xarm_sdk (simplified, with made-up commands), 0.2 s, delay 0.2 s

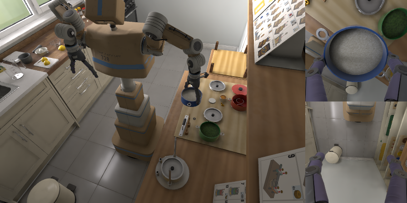R 345 -30 391, 0 0 -100, 0 100 0, 126, tips 0 -74 146, 0 74 147. L 193 542 223, 0 1 -100, 75 66 0, 113, tips 0 65 147, 0 -65 148. Base. Camera 914 605 957, -62 -27 -74, -33 94 -7
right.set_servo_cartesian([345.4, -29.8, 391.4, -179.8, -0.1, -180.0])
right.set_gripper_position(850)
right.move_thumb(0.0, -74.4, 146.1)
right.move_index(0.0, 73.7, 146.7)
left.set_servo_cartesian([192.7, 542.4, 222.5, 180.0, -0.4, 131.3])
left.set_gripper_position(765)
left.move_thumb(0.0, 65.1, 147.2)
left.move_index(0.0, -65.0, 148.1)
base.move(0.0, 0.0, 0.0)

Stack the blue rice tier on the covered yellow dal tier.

right.set_servo_cartesian([345.5, -29.5, 391.4, -179.8, -0.2, -180.0])
left.set_servo_cartesian([274.2, 530.0, 275.1, 180.1, 0.1, 133.2])
left.set_gripper_position(666)
left.move_thumb(0.0, 39.5, 149.6)
left.move_index(0.0, -23.4, 149.1)
base.move(0.1, 0.0, 0.0)
